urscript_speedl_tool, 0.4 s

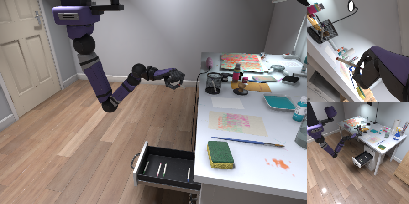R 123 388 872, 58 59 -56, 69 -72 -5, 0, tips 18 38 104, 20 56 103, 7 32 73, -8 29 66, -17 31 58. Base. Camera 803, -1 47 88, 100 2 0

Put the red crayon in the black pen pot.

speedl(in_tool([0.048, 0.136, -0.069, -0.27, -0.24, -0.58]), a=5)
rq_move(255)
set_thumb([0.000, 0.000, 0.000])
set_index([0.000, 0.000, 0.000])
set_middle([0.000, 0.000, 0.000])
set_ring([0.000, 0.000, 0.000])
set_little([0.000, 0.000, 0.000])
set_base([0.000, 0.000, 0.000])
